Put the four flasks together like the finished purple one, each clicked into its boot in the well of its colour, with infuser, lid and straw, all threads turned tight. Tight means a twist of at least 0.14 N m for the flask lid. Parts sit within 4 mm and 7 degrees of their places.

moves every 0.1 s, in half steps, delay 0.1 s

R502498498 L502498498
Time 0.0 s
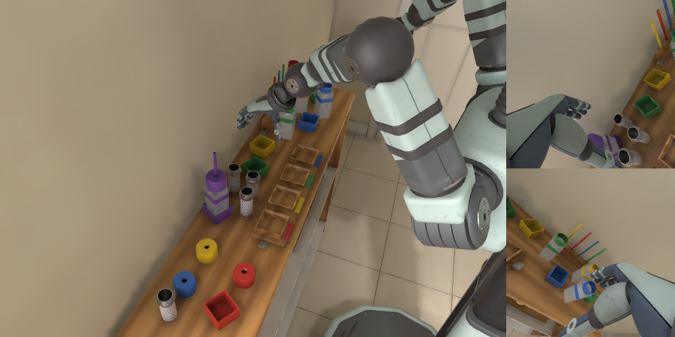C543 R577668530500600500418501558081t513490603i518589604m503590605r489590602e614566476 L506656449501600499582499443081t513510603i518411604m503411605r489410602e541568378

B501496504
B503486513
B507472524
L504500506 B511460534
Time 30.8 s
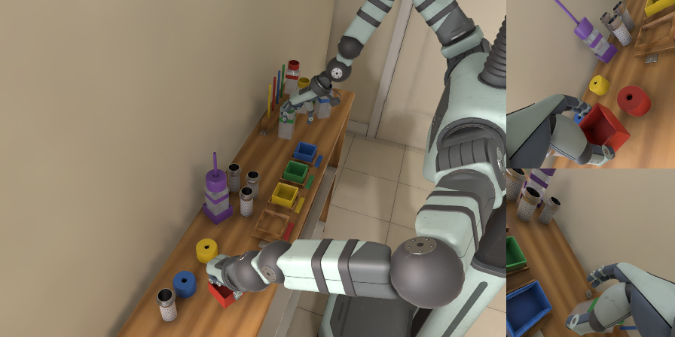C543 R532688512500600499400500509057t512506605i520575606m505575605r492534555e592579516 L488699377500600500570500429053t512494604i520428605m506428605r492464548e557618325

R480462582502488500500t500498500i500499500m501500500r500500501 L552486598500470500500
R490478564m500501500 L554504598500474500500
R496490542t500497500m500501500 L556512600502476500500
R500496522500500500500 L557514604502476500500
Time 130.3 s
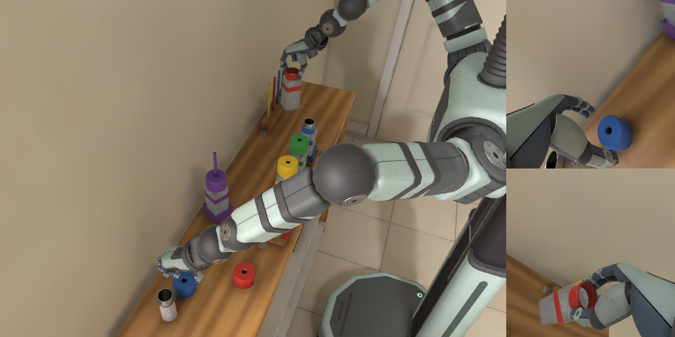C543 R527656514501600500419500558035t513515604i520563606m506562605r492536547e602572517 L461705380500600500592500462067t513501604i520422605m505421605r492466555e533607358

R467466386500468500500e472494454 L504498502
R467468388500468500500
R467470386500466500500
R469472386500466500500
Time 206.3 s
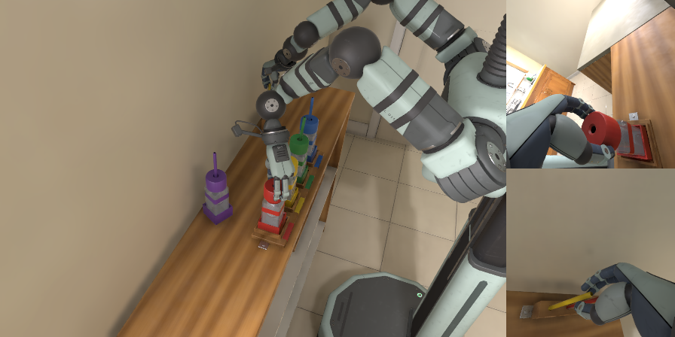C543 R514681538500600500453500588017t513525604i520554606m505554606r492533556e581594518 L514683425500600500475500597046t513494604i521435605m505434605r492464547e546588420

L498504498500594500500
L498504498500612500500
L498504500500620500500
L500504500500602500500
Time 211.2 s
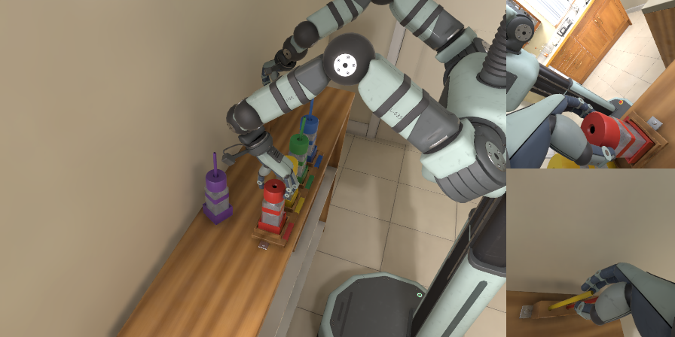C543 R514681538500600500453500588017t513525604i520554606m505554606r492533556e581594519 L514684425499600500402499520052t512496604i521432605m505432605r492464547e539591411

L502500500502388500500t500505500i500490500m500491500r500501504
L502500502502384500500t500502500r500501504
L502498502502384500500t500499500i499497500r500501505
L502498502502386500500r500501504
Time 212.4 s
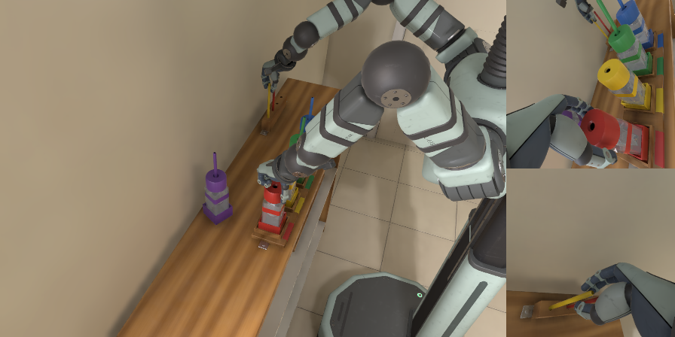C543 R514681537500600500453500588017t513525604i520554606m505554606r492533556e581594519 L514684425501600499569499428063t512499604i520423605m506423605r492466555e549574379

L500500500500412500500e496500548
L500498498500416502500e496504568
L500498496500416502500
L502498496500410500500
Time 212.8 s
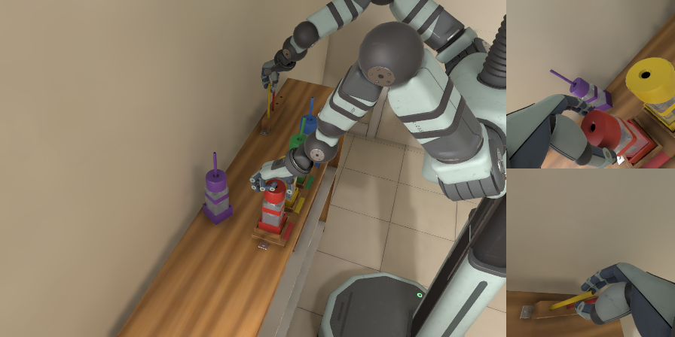C543 R514681537500600500453500588017t513525604i520554606m505554606r492533556e581594518 L513684425501600500599499483063t512499604i520423605m505423605r492466555e550573393

L502496498500402500500
L502498498500394500500
L502498498502388502500
L502500496502408502500
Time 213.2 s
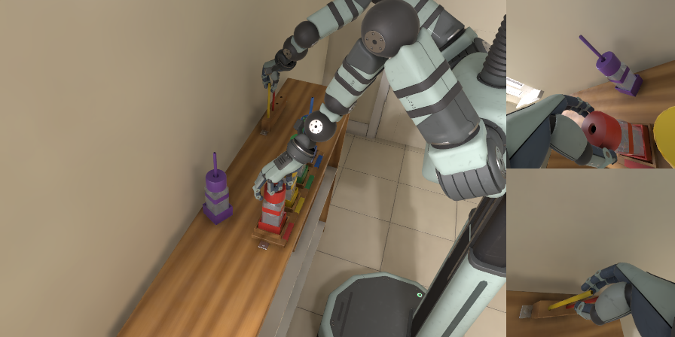C543 R514681538500600500453500588017t513525604i520554606m505554606r492533556e581594519 L513684425501600500582500557063t512499604i520423605m505423605r492466555e554576415

L502500496500452500500
hold
hold
hold
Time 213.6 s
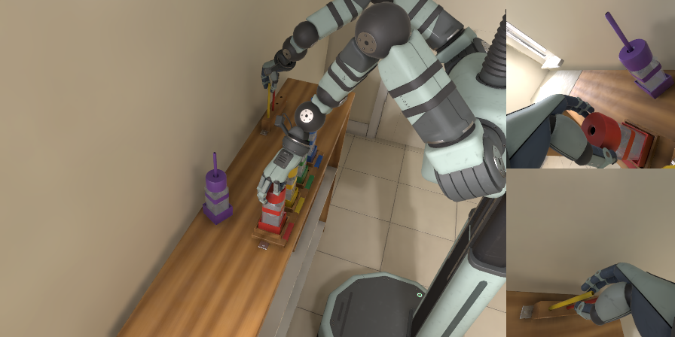C543 R514681537500600500453500588017t513525604i520554606m505554606r492533556e581594519 L513684424501600500568500574063t512499604i520423605m506423605r492466555e554578417

hold
Lt500497500i500501500m500502500
Lt500494500i500504500m500505500
Lt500494500m500505500
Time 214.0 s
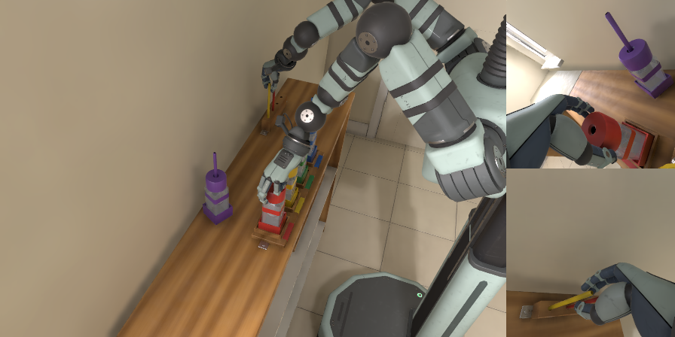C543 R514681538500600500453500588017t513525604i520554606m505554606r492533556e581594519 L513684425501600500568500573059t512497604i520424605m505425605r492466555e554578417

Lt500499500i500504500m500505500
Li500505500m500505500
Lm500505500
Li500505500m500505500
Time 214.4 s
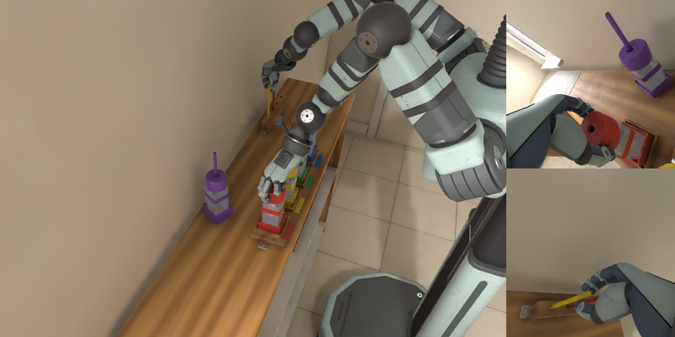C543 R514681538500600500453500588017t513525604i520554606m505554606r492533556e581594519 L513684424501600500568500573052t512496604i520430605m505431605r492466555e554578417

Li500505500m500505500
Li500505500m500505500
Li500505500m500502500
Li500502500m500499500
Lt501487500i500504499m500504499r500500499
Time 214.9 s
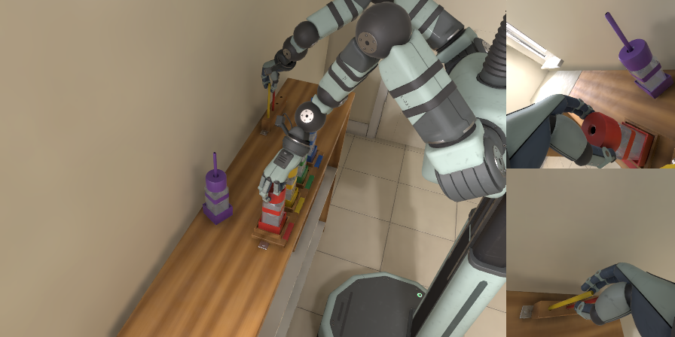C543 R514681538500600500453500588017t513525604i520554606m505554606r492533556e581594519 L513684424501600500568500573048t512496604i520435605m505435605r492466555e554578417

Lt502476498i499509498m500510497r500500497
Lt502468495i499514497m499514496
L502498498500502500500
L500498500500520502500t502469495i499516497m499515496r500500498
L500498500502544502500r500500498e498488480
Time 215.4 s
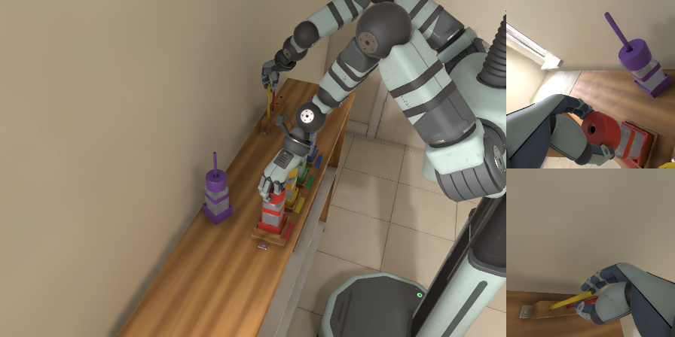C543 R514681538500600500453500588017t513525604i520554606m505554606r492533556e581594519 L513684425500600500572500569045t512494604i520435605m504436605r492466552e554578417

L500498500502578500500t502469494r500500498
L500498500500602500500
L500498500500602502500i498515497r500500498
L500498500500592502500e467496392
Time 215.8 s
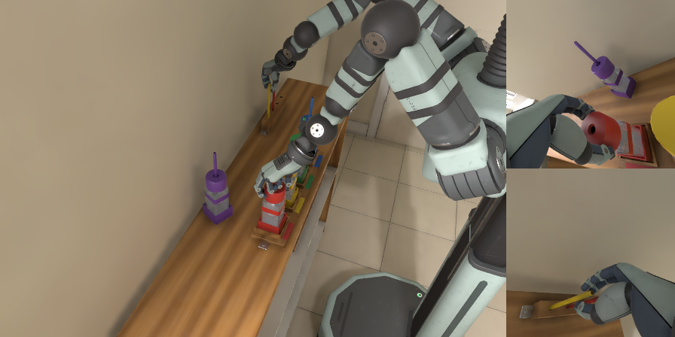C543 R514681538500600500453500588017t513525604i520554606m505554606r492533556e581594519 L513684425501600501599499510045t512494604i521436605m504436605r492466550e552573404

L500498500500586502500
L500498500498584500500r500499498e477510382
L502498500498582500500e496506418
L502498502500586502500e500504452
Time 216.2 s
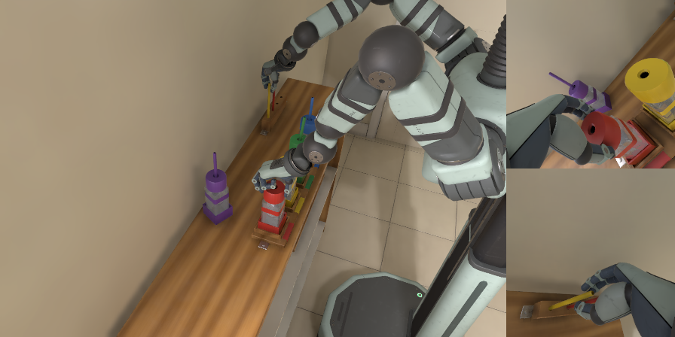C543 R514681537500600500453500588017t513525604i520554606m505554606r492533556e581594519 L513684425501600500587499450045t513494604i520436605m504436605r492465548e548574381

L502498502500598502500e492512462
L502498502498610502500m501514495r500499499
L504498502498618500500
L504498500498618500500
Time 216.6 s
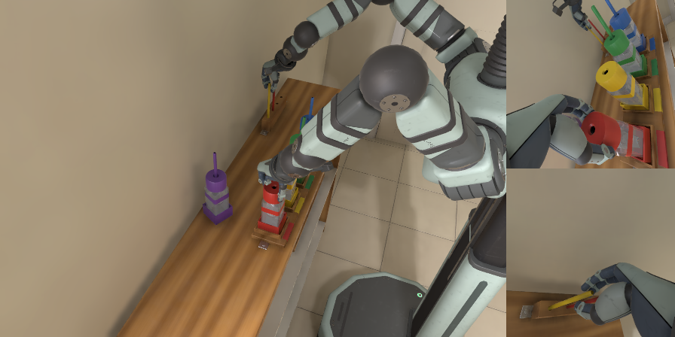C543 R514681537500600500453500588017t513525604i520554606m505554606r492533556e581594519 L513684426501600500526499403045t513494604i520436605m505436605r492464547e545578373

L506498498500618500500
L508498500498618500500
L508500500498616502500
L508500500498610502500
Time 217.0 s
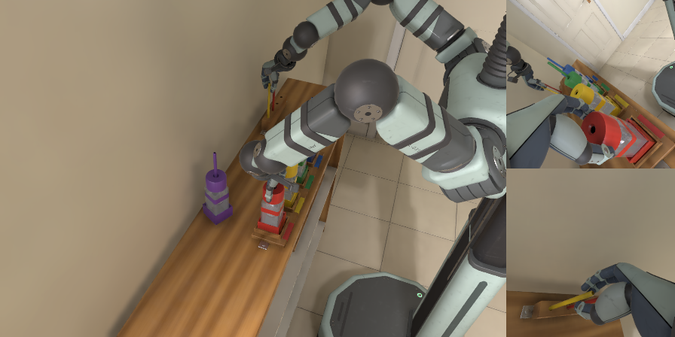C543 R514681537500600500453500588017t513525604i520554606m505554606r492533556e581594519 L514684426500600500442500418045t513494605i521436605m505436605r492464547e538585382

L506498498498586500500
L504498498498562500500
L504498496498544500500
L504498496498534502500
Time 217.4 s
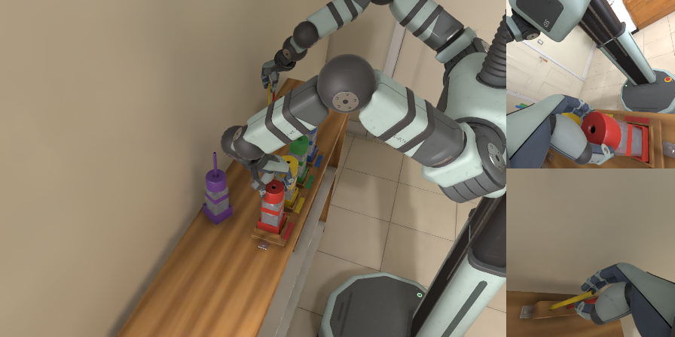C543 R514681537500600500453500588017t513525604i520554606m505554606r492533556e581594519 L514684426501600500410501457045t513494605i521436605m505436605r492464547e536589393

L504500498498532502500
L502500500500532500500
L502500500500532500500t499469494m500514496
L502498498500530502500
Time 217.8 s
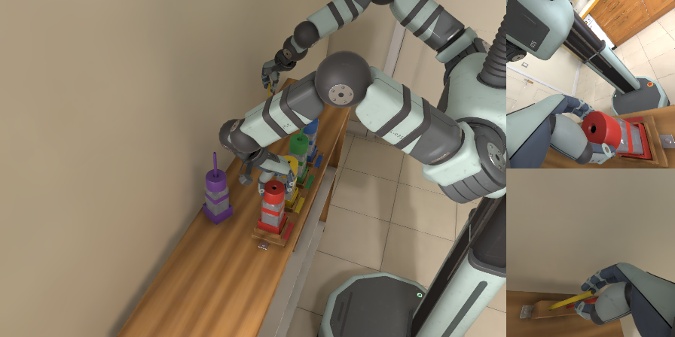C543 R514681537500600500453500588017t513525604i520554606m505554606r492533556e581594519 L514684426501600500402501480045t515494605i520435605m505436605r492464547e536590399

L502498498498522502500
L502498498498516502500
L502498498500512502500
L502498498500512502500
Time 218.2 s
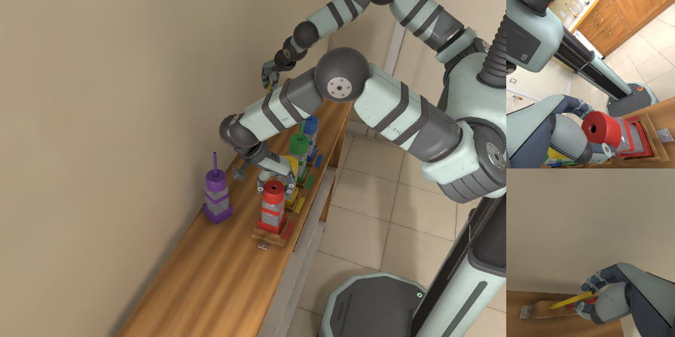C543 R514681537500600500453500588017t513525604i520554606m505554606r492533556e581594519 L514684426500600500400500493045t515494605i520435605m505436605r492464547e536591403

L502498498500512502500t497469494
L502498498500512502500
L502498500500498500500
hold
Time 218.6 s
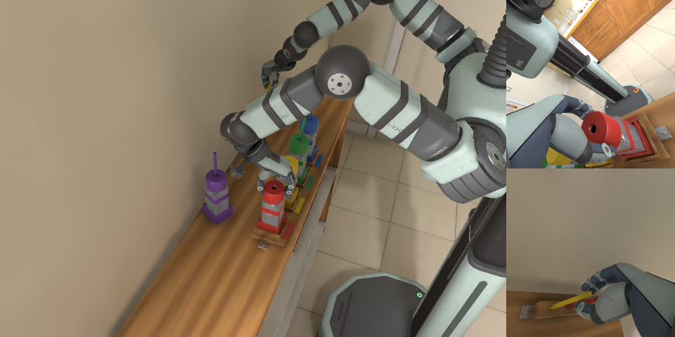C543 R514681538500600500453500588017t513525604i520554606m505554606r492533556e581594519 L515684426501600499400501497045t514494605i520435605m505436605r492464547e537591404

L502498498
hold
hold
L502498500500510502500t497470494
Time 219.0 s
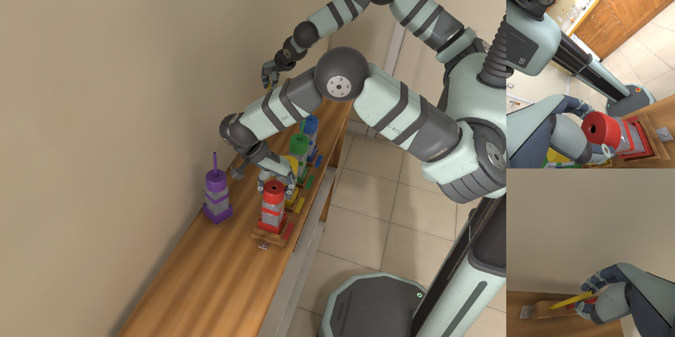C543 R514681537500600500453500588017t513525604i520554606m505554606r492533556e581594519 L515684426501600500400501496045t513494605i520435605m505436605r492464547e536591403

L502498500500520502500
hold
L502498500500506500500
L502498498
